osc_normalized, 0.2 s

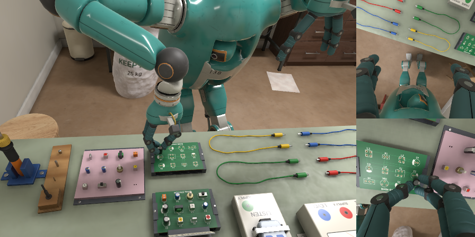R 417 -363 59, 5 -11 -99, -1 -99 11, 2, tips 0 -11 145, 12 13 147, -12 5 145. L 439 -3 297, 0 0 -100, 0 -100 0, 126, tips 0 75 145, 12 -74 147, -12 -74 147. Camera 815 -505 547, -67 32 -68, 37 93 7

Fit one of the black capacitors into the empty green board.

[0.000, 0.001, -0.029, 0.000, 0.001, 0.007, 1.00, 0.000, 0.000, 0.000, 0.000, 0.000, 0.000, 0.000, 0.000, 0.000, 0.000, 0.000, 0.000, 0.000, 0.000, 0.000, -1.00, 0.000, 0.000, 0.000, 0.000, 0.000, 0.000, 0.000, 0.000, 0.000]
